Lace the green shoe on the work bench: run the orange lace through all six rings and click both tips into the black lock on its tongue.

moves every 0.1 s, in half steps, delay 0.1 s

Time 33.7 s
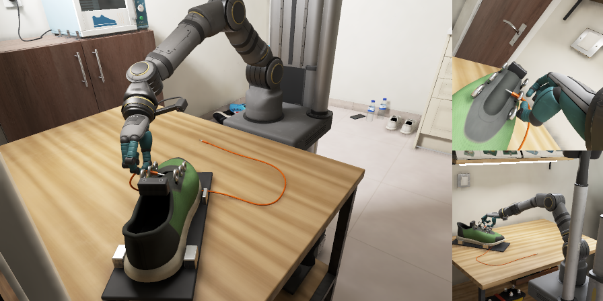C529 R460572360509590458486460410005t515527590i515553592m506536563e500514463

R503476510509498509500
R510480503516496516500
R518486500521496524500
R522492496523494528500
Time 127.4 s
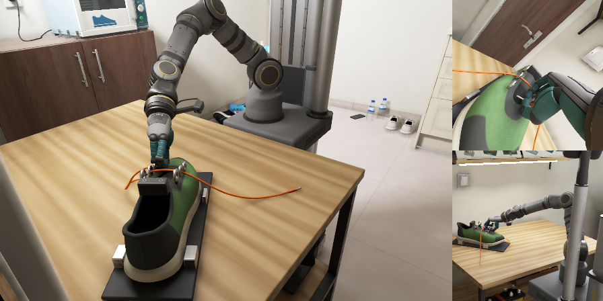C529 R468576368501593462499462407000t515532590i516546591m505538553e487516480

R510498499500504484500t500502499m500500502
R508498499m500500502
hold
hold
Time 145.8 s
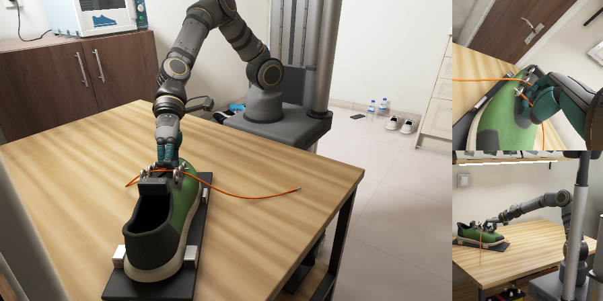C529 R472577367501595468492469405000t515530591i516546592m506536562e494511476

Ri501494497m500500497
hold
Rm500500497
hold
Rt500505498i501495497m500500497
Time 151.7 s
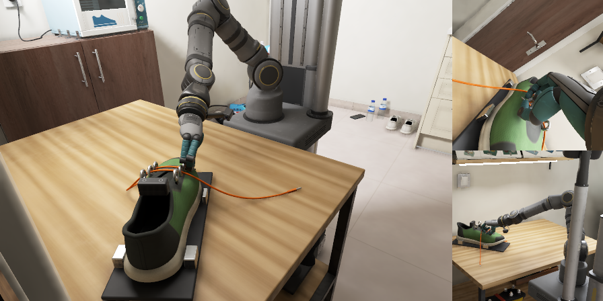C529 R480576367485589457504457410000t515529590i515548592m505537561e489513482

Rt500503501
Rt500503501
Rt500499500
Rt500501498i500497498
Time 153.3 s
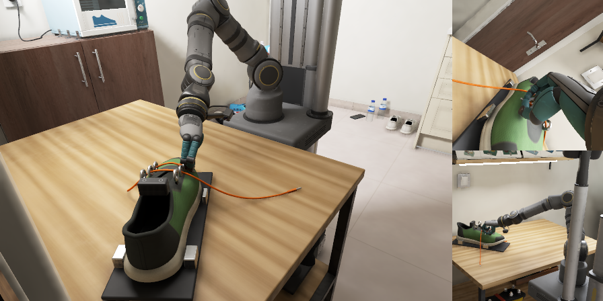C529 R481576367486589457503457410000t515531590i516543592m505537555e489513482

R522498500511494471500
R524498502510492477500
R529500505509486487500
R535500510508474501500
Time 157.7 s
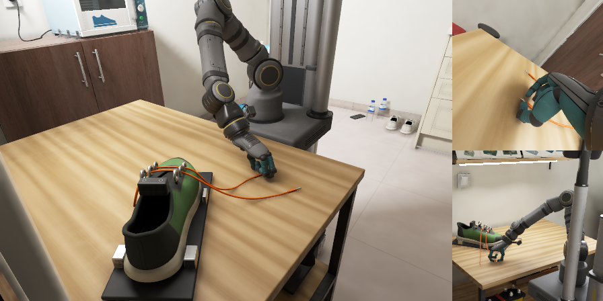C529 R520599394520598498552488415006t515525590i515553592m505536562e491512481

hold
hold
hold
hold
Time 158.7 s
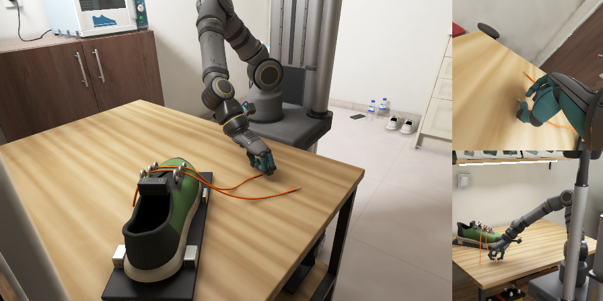C529 R519596394518598498552488415006t515526590i515553592m505536562e493510481

R477478488492498521500
R485488491
R494496497497498506500
hold
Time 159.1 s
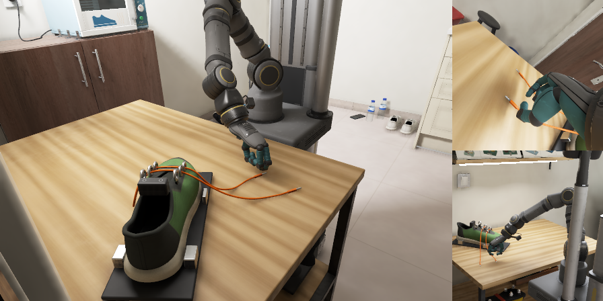C529 R515592392506600493554491416006t515526590i515553592m505536562e498507482

hold
hold
R494512499500504500500
R488526497500508500500
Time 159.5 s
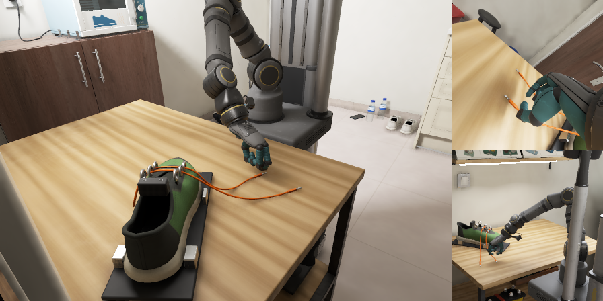C529 R515592392505600493555491417006t515526590i515553592m505536562e498507482

R486538497500510500500
R488538497500510500500
R492530499
R496520500
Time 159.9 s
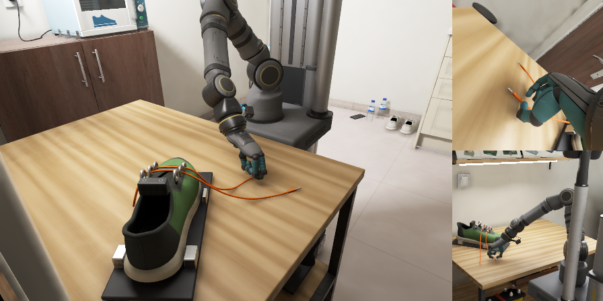C529 R513598391505600492550491414006t515526590i515553592m505536562e495509481

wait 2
R500504500i500500499
Rt500503501i500494500
Ri500495500
Ri500495500
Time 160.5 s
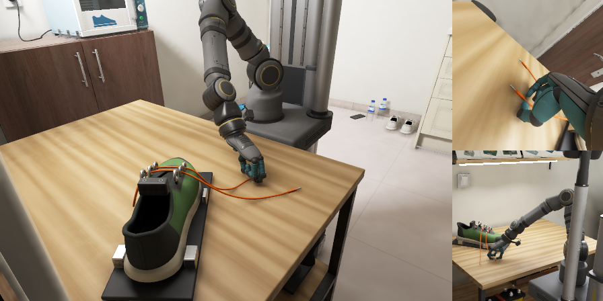C529 R512599391504600492549491413004t514527590i515552592m505536562e494510480

Rt500502501i500495500
Rt500502501i500495500
Rt500503501i501495500
Rt500503501
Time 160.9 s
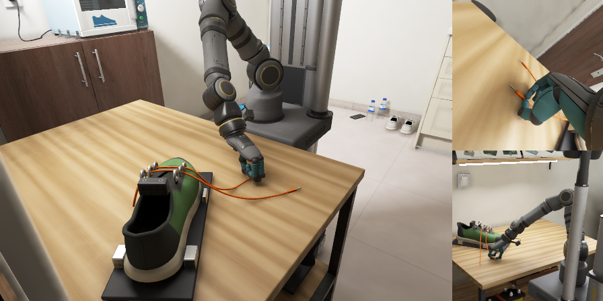C529 R512599391504600492549491413000t514530590i516545592m505536562e494510480

Rt500504500i501496499
Rt500504500i500499500
Rt500503498i500496498
Rt502510494i502490493m500500498
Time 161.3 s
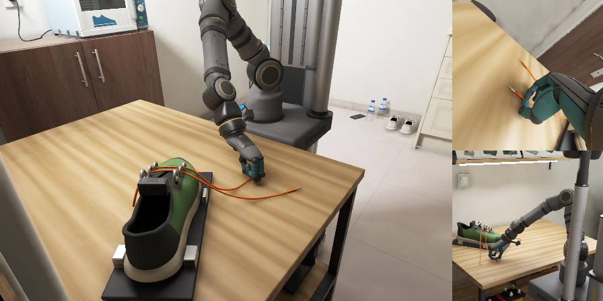C529 R512599391504600492549491413000t515532591i516544592m505536562e494510480

Rt503516490i504484488m500500497
Rt503518488i504483486
Ri504483487m500500497
hold
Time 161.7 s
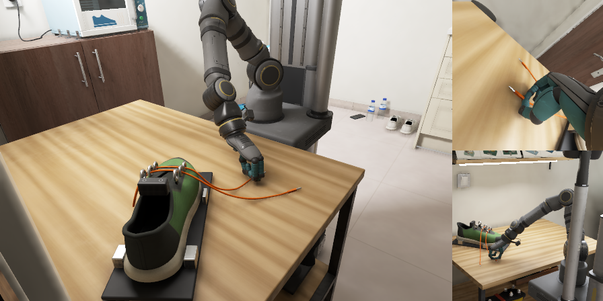C529 R512599391504600492549491413000t515532590i516543591m505536559e494510480

Rm500500497
hold
Rm500500497
R498498500
R498490500m500500498
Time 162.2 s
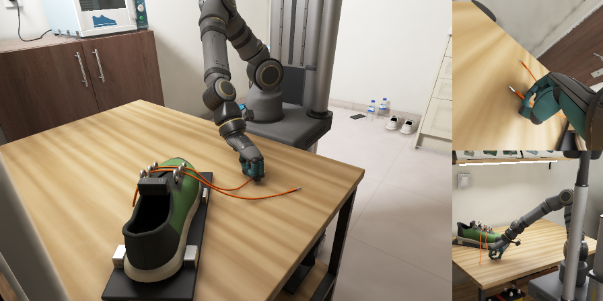C529 R512599391504600492549491413000t515532590i516543591m505536555e494510480

R491472495496504500500m500501498
R480448486492510501500t502515491i503486490
R465426471484516502500t501510494i502490493
R450412459476522502500t501509495i502491494m500501499
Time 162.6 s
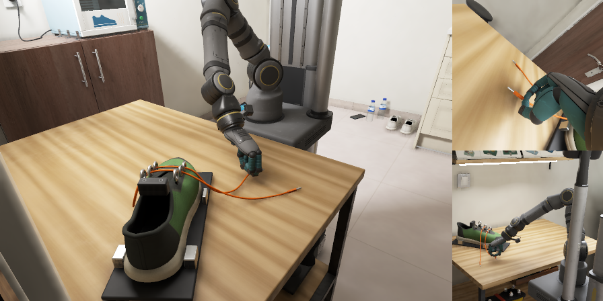C529 R510594389504599489546489412000t515532590i516543592m505537553e496508482

R439406452472528505500
R434402448472530505500t501511494i502489493
R431408451478530504500t502513492i503488491
R423418460482528502500t502515491i503486490
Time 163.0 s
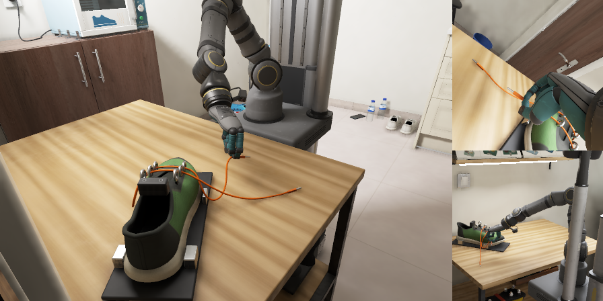C529 R500577380498596474532476408000t515532590i516543592m505538552e499505486

R411434477487528495500t503516490i504485488
R397448496489528487500t502512493i503488492
R382462510488526479500t501509495i502491494
R373472513483524474500e448528521
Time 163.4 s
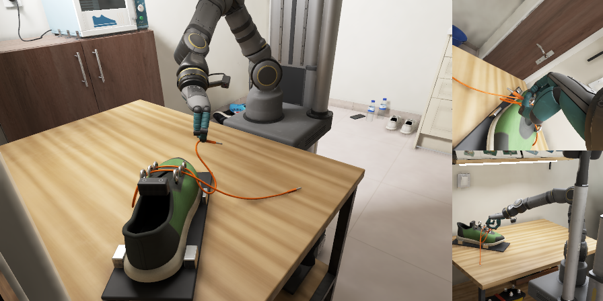C529 R484565376497594467514467407000t515532591i516543592m505538552e501504487

R372478505479522474500
R374482491479520476500
R388490469484516482500t501510494i502490493
R408500443491510489500t502512493i503488492m500500501
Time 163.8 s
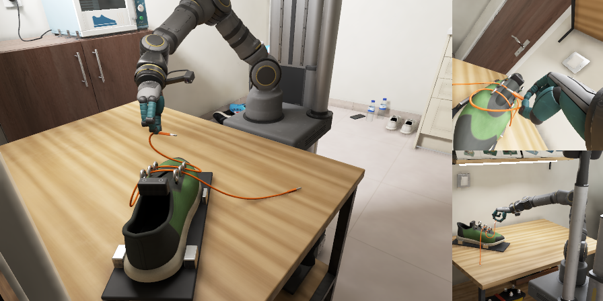C529 R461561376506590456496456410000t514532591i516543592m505538552e491510489

R434510420t502514492i503487490
R456516408498502500500t502516491i503485489
R477524410t503517489i504484487
R492530426t503519487i504482485
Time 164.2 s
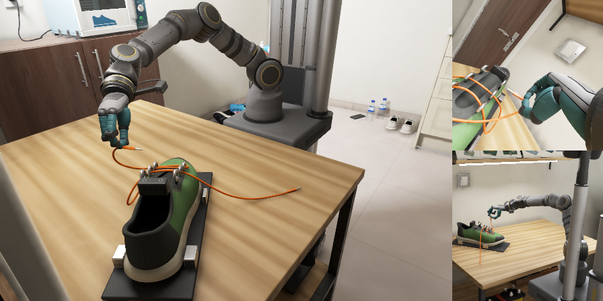C529 R450562363508588453492454412000t515532591i516543592m505538553e483521477

R503532447
R507526467
R506518481t503517489i504484487
Rt502513492i503487491m500500499
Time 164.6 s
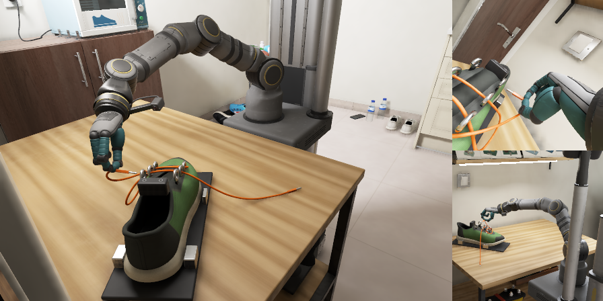C529 R450568353508588453492454412000t515532591i516543592m505538553e483528467

Rt501509495i502491494
hold
hold
hold
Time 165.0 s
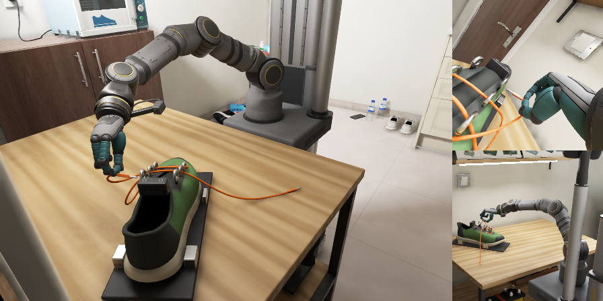C529 R450568353508588453492454412000t514532591i516543592m506538552e482529466

hold
Rm500500501
R498498502
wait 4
R502498496500498498500
R505496491500494496500
R505496489499492494500
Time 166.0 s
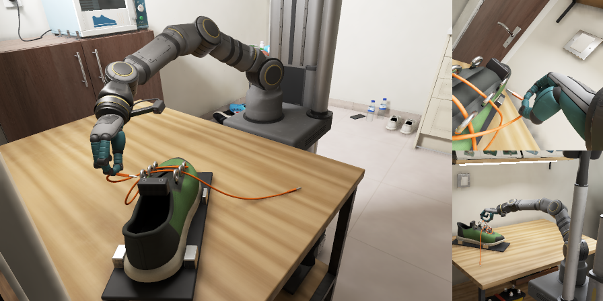C529 R450568353508588453492454412000t514532591i516543592m506538553e482529466

R505496489499492494500
R505498493
R508498497
R510500501
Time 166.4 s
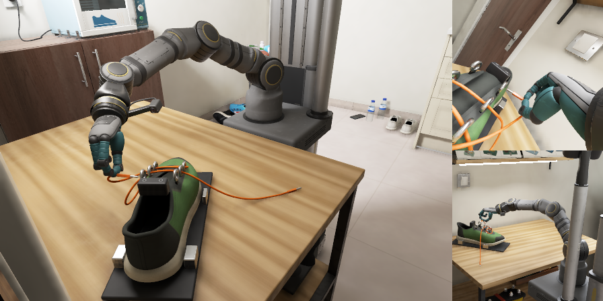C529 R451568351513588453494454412000t514532591i516543592m506538553e482532464

R512500501
R512502501
R512500503
R512500503
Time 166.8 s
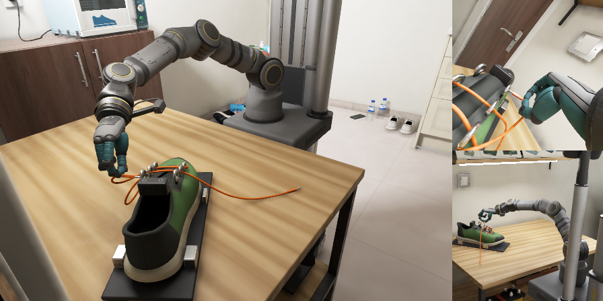C529 R453568351513587453494454412000t514532591i516543592m506538553e483531464

R514500503
R514500501
R514500501
R514500501
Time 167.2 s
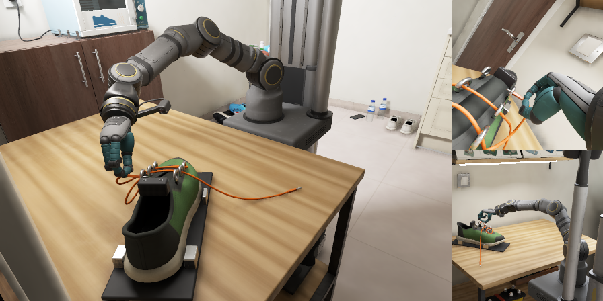C529 R456568351513587453494454412000t514532591i516543592m506538553e483529466

R512500501
R512500501
R512500501
hold
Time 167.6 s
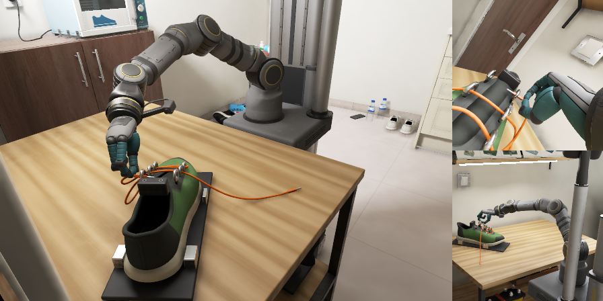C529 R458568351513587453494454412000t514532591i516543592m506538553e483528466

R504500502
hold
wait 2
Rt501505497i501496496m500499502
Rt501499498i500504498m500500504
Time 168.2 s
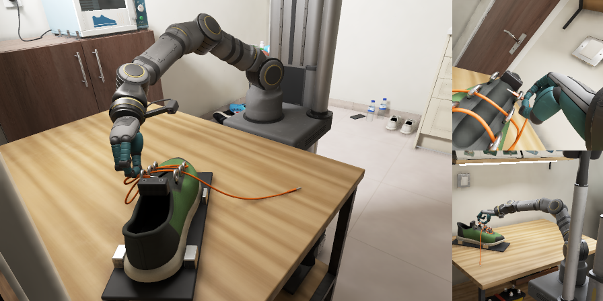C529 R459569351513587453494454412000t514532591i516543592m506538553e483527467

Rt500495499i499508499m500499508
Rt500494500i499509500
Rt500495501
Rt500498501i500502501m500500502
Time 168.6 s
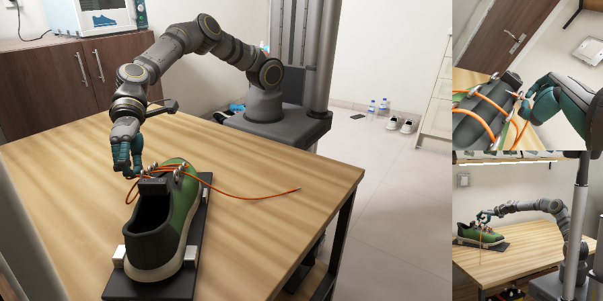C529 R459569351513587453494454412002t515529590i515550591m506537560e483527467

hold
Rm500500501
hold
hold
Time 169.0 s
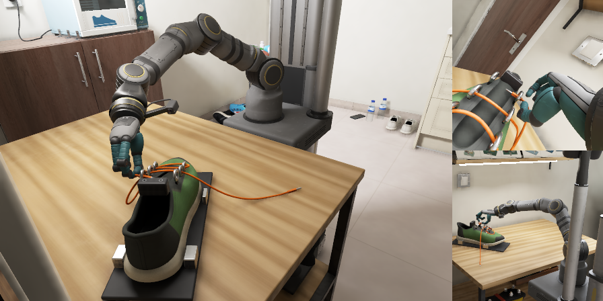C529 R459569351513587453494454412005t514527591i515552592m506537562e483527467

hold
hold
hold
R498492504
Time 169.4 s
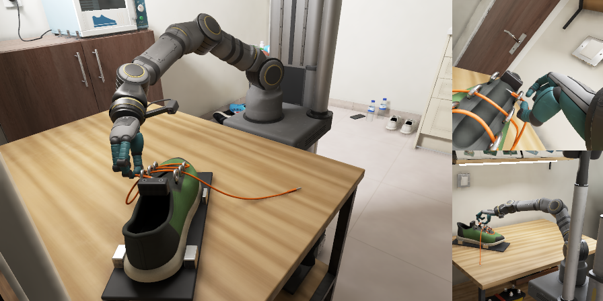C529 R459569351513587453494454412005t514527591i515552592m506537562e483527467

R497486508
R499478510503500506500
R503478510507500511500
R513482505514502519500
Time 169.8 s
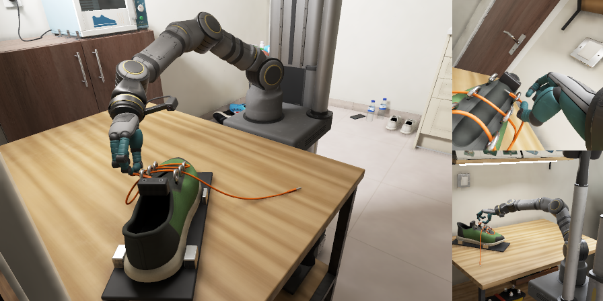C529 R459567352512588453495454411005t514527591i515552592m506537562e484526468

R516488502521504524500
R522490500523506528500
R522492498523506530500
R518494498519504526500
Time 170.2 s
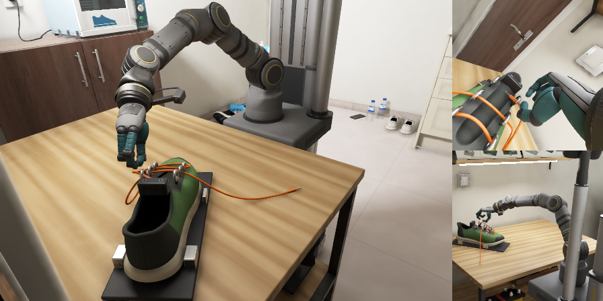C529 R461565353499593463499463407005t514527591i515552592m506537562e491520465

R514494499514504521500
R506496501509502511500
hold
hold
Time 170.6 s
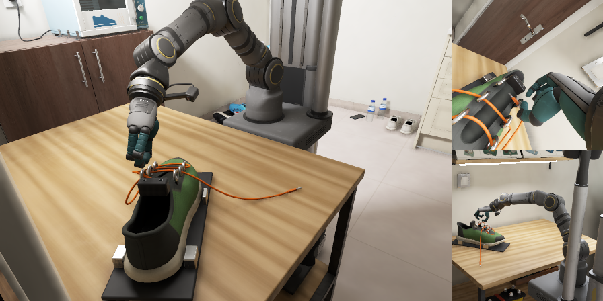C529 R464564353486595472501472404005t515527591i515552592m506537562e499516462

R500500500
hold
hold
hold
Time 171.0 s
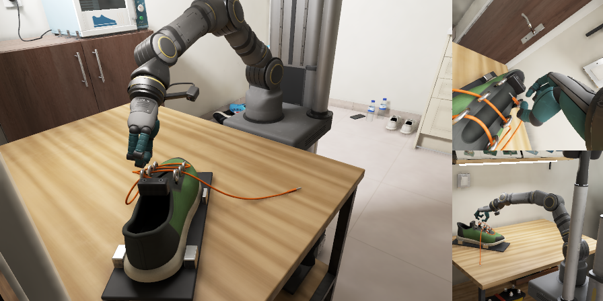C529 R464564353486595473501473404005t514527591i515552592m506537562e499516462

hold
hold
hold
hold
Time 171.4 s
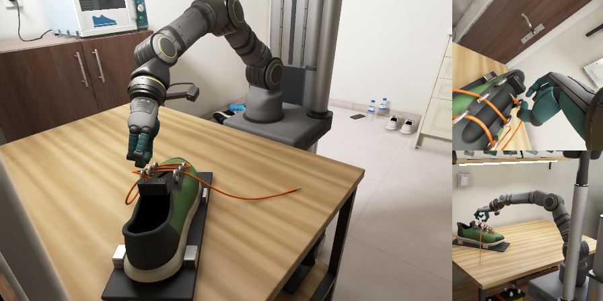C529 R464564353486595473501473404005t515527591i515552592m506537562e499516462

hold
hold
hold
hold
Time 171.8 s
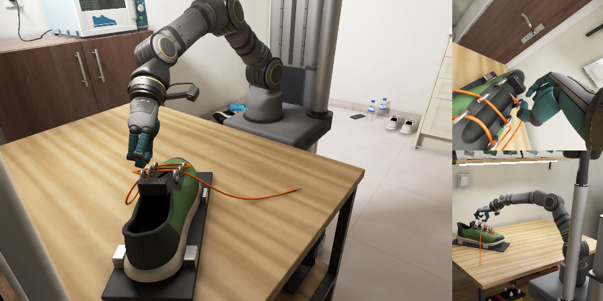C529 R464564353486595473501473404005t515527591i515552592m506537562e499516462

hold
hold
hold
hold
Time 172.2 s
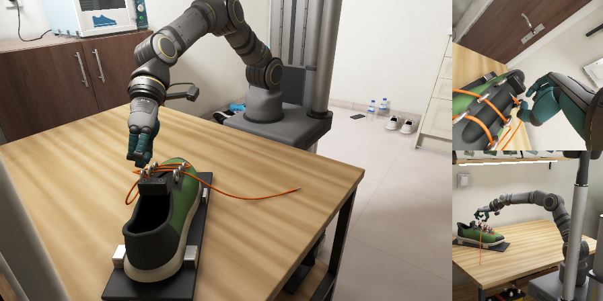C529 R464564353486595473501473404005t514527591i515552592m506537562e499516462

hold
hold
hold
hold
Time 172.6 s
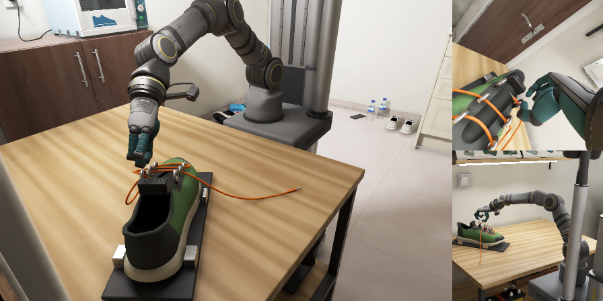C529 R464564353486595473501473404005t514527591i515552592m506537562e499516462

hold
hold
hold
hold
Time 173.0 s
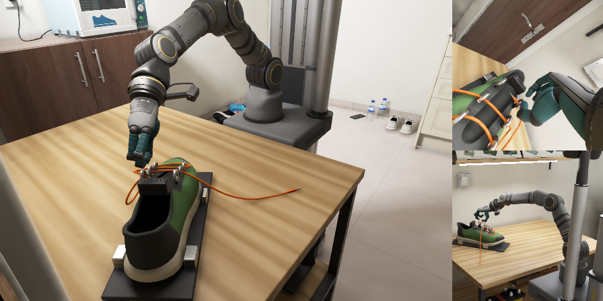C529 R464564353486595473501473404005t515527591i515552592m506537562e499516462

hold
hold
hold
hold
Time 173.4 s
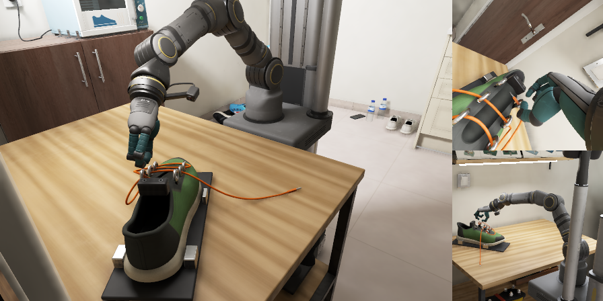C529 R464564353486595473501473404005t514527591i515552592m506537562e499516462

hold
hold
hold
hold
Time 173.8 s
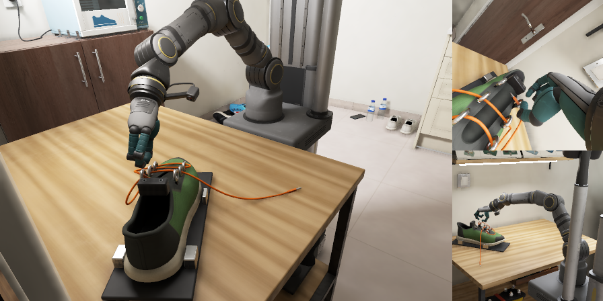C529 R464564353486595473501473404005t515527591i515552592m506537562e499516462

hold
hold
hold
hold
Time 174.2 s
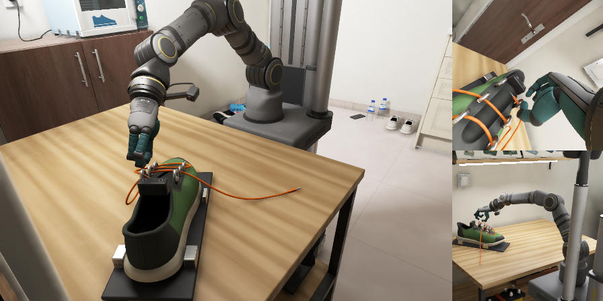C529 R464564353486595473501473404005t515527591i515552592m506537562e499516462

hold
hold
hold
hold
